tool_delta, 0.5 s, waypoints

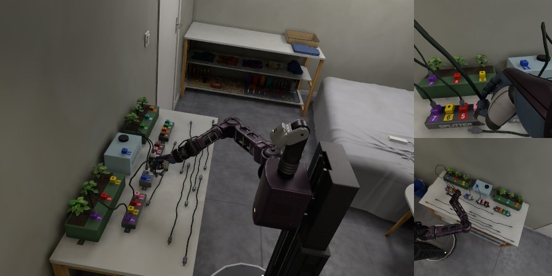R -120 918 1012, -36 70 -61, -89 -5 46, 0, tips 15 30 90, 16 44 91, 6 38 52, -8 35 47, -18 35 43. Base. Camera 1075, 7 57 82, 99 -12 0

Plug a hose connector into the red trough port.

R570546530504529503500t503517490i503485489m500500500r500499501l500500500 B500500500
